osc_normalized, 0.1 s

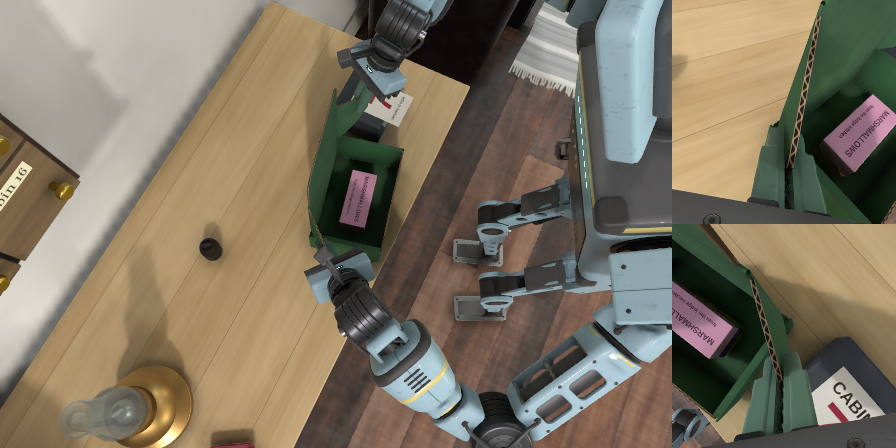R 520 -144 191, 31 23 -92, 62 -79 1, 3. L 573 155 170, 37 -68 -64, -88 -47 0, 3. Base. Camera 535 393 1104, 2 -29 -96, -100 -6 0

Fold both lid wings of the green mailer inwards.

[-0.018, 0.038, 0.001, 0.004, 0.010, -0.222, 0.99, -0.046, -0.037, 0.000, -0.001, -0.003, 0.221, 1.00, 0.000, 0.000, 0.000]
